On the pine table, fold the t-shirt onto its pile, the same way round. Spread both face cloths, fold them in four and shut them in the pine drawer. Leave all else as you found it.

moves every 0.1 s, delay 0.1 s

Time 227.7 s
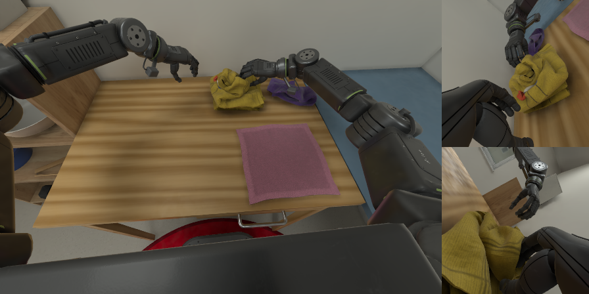C558 R523601386449579532415448493026t513520604i517559605m504559605r489559602l477560591e584572305 L470587376504597524411515457040t512487604i518435606m504434605r490434602l477432592e404542297 E494557

R510499500501501499500
R512498499501501498500
R512498499501501498500
R512497499501501498500
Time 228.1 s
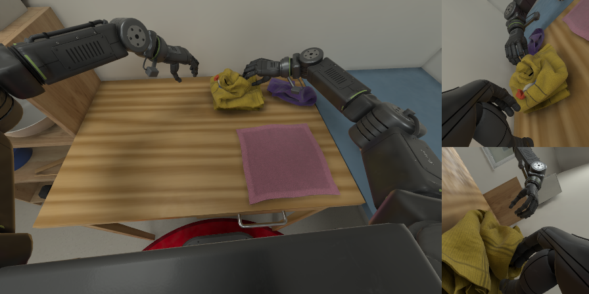C558 R526600387450580533414449494026t513520604i517559605m504559605r489559602l477560591e585572304 L470587376504597524411515457040t512487604i518435606m504434605r490434602l477432592e404542297 E494557

R512496499500501497500
R512496499500501497500
R511495499500502497500
R510495498500502497500
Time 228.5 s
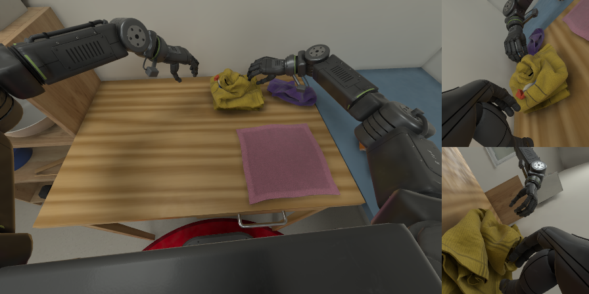C558 R530599387453581534413451494026t513520604i517559605m504559605r489559602l477560591e587571304 L470587376504597524411515457040t512487604i518435606m504434605r490434602l477432592e404542297 E494557

R510494498500502496500
R510494498500503496500
R509492497500503495500
R508492497500504495500
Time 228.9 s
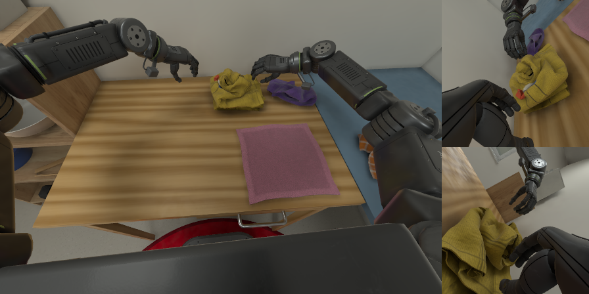C558 R534597387457583535411455497026t513520604i517559605m504559605r489559602l477560591e590569303 L470587376504597524411515457040t512487604i518435606m504434605r490434602l477432592e404542297 E494557

R508491496499504494500
R508490496499504494500
R508489496499504493500
R507489496499505493500
